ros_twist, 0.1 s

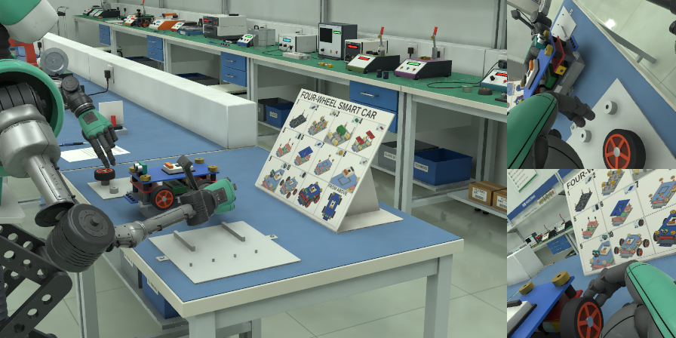R 512 -76 60, 6 95 -32, 99 0 17, 51, tips 15 12 124, 24 78 126, 6 79 125, -10 43 56, -22 41 51. L 357 296 76, 34 -1 -94, 0 100 -1, 84, tips 14 3 124, 24 -96 126, 6 -96 126, -10 -40 66, -21 -39 60. Base. Camera -133 -1623 583, 43 86 -27, 89 -45 -1

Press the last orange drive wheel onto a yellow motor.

right_twist: {linear: {x: 0.000, y: 0.000, z: 0.000}, angular: {x: 0.00, y: 0.00, z: 0.00}}
right_gripper: {position: 0.036}
right_thumb: {thumb_x: 0.000, thumb_y: 0.000, thumb_z: 0.000}
right_index: {index_x: 0.000, index_y: 0.000, index_z: 0.000}
right_middle: {middle_x: 0.000, middle_y: 0.000, middle_z: 0.000}
right_ring: {ring_x: 0.000, ring_y: 0.000, ring_z: 0.000}
right_little: {little_x: 0.000, little_y: 0.000, little_z: 0.000}
left_twist: {linear: {x: -0.006, y: 0.003, z: -0.019}, angular: {x: 0.03, y: -0.03, z: -0.04}}
left_gripper: {position: 0.084}
left_thumb: {thumb_x: 0.000, thumb_y: 0.000, thumb_z: 0.000}
left_index: {index_x: 0.000, index_y: 0.000, index_z: 0.000}
left_middle: {middle_x: 0.000, middle_y: 0.000, middle_z: 0.000}
left_ring: {ring_x: 0.000, ring_y: 0.000, ring_z: 0.000}
left_little: {little_x: 0.000, little_y: 0.000, little_z: 0.000}
cmd_vel: {linear: {x: 0.000, y: 0.000}, angular: {z: 0.00}}
